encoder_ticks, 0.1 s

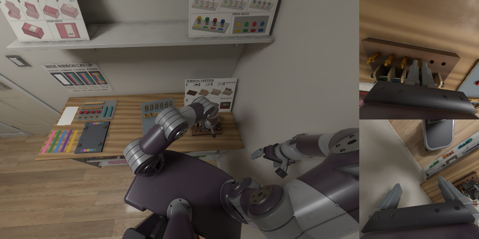R joints 31 -13 47 115 0 31 -31, 276 -320 307, 0 0 -100, 0 100 0, 94. L joints -30 61 34 60 -24 21 77, 475 -17 57, 16 8 -98, -41 91 1, 10. Torso joints 857. Base. Head 21 59. Camera 5 23 917, 48 19 -86, 36 -93 0
2402,1905,2581,3357,2047,2397,1695,94,1702,2740,2440,2727,1770,2286,2927,10,857,0,0,2048,2288,2720

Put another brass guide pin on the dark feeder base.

2402,1904,2581,3357,2047,2397,1695,94,1704,2755,2441,2717,1766,2281,2930,0,857,0,0,2048,2287,2720
